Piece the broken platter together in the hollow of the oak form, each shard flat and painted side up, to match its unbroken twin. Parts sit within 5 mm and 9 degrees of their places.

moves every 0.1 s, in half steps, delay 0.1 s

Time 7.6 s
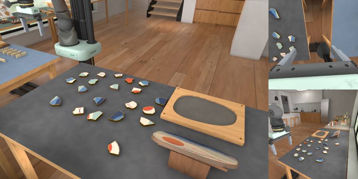C534 R370575494500600500411500547110e368506584

hold
B500502500
B500507500
B500514500
B500522500
B500529500
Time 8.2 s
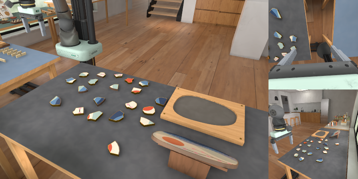C534 R374575492500600500411500547110e371506583

B500535500
B500540500
B500546500
B500552500
B500557500
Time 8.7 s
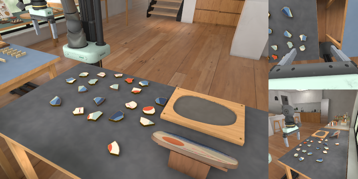C534 R393575482500600500411500547110e388506573

B500560500
B499564500
B499567500
B500569500
B500570500
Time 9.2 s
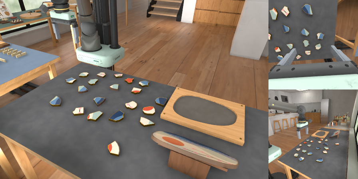C534 R424575466500600500411500546110e418506558

B500571500
B500572500
B500571500
B500570500
B500568500
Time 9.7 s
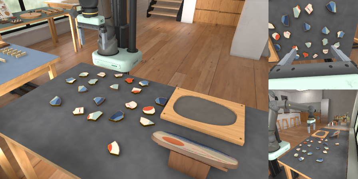C534 R459575448500600500411500546110e453506540

B500565500
B500561500
B500558500
B499553500
B499548500
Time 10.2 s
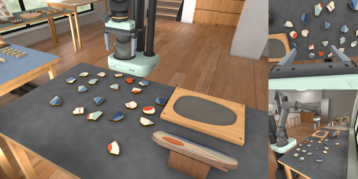C534 R489576432500600500411500547110e484506523

B501542501
B501537500
B499531500
B499524500
B500516500
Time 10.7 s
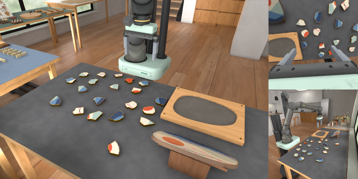C534 R509575422500600500411500546110e506506512

B500509500
hold
hold
hold
hold
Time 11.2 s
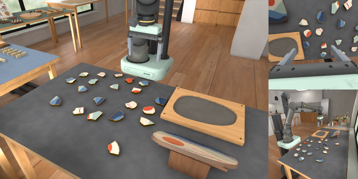C534 R510575421500600500411500546110e508506511

R493528500500500500495
R484560500500498500479
R474592499
R471610502500498500485
R468622501
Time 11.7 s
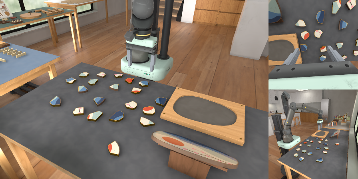C534 R506594421500600500411500545074e507508507

R468624501500498500500
R468624501
R471616502498498501500
R480594503498498501500
R489568502
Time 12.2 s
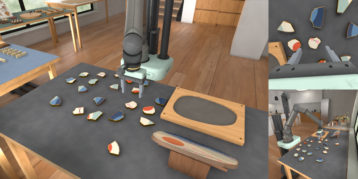C534 R498624422500600500410500544074e504514497

R497536499
R500512500
hold
hold
R498516501500500500497
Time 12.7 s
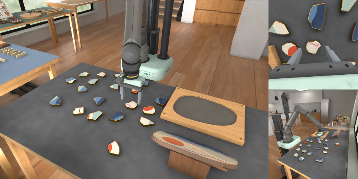C534 R498630422500600500410500544074e503516493

R499534503
R501538502
R501530502500498500500
R501518502
R500506500500500500460
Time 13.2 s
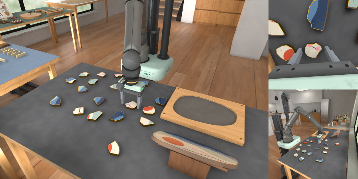C534 R498638422500600500410500543071e503519490

R500500500500500500460
R500500500500500500490
R500500500500500500490
R500498500500500500490
R500490500
R501478502
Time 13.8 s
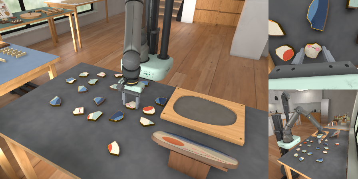C534 R498638422500600500410500543054e503519489

R511462498
R525450494500496500500
R555448487500490500500
R585454479500484500500
R608470474500482500500
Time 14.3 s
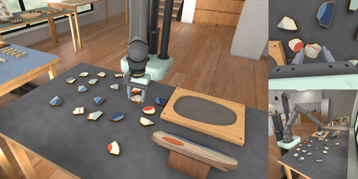C534 R506627420500600500408500538054e505516494

R619484472500480500500
R622494473500478500500
R622498473500478500500
R622500473499480498500
R622500473499480498500
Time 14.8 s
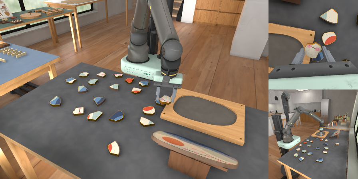C534 R539623413500600500402499519054e517519490

R621502471500478500500
R621504471500478500500
R615510474500480500500
R605516476499482498500
R580526482499488498500
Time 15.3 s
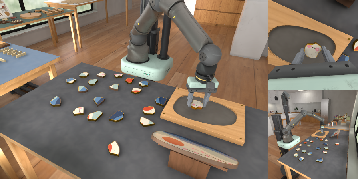C534 R571625405499600500400499500054e531531480

R549530489499492498500
R523520495
hold
R500500500500500500500
hold
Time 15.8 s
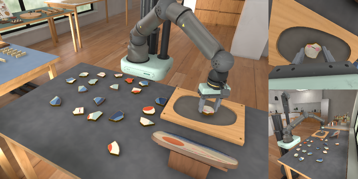C534 R581630403500600500400500494054e538539476

hold
R498504501
R499512503
R499518503
R500520500
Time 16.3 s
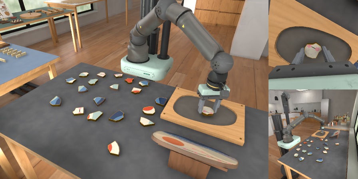C534 R581631404500600500400500494054e538539476

R500514500
R500508500
hold
hold
hold
R500500500500498500510
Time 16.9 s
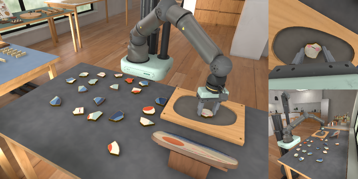C534 R581634404500600500400500494054e538540475

R500500500500498500508
R500500500500500500500
hold
R500494500
R500482500
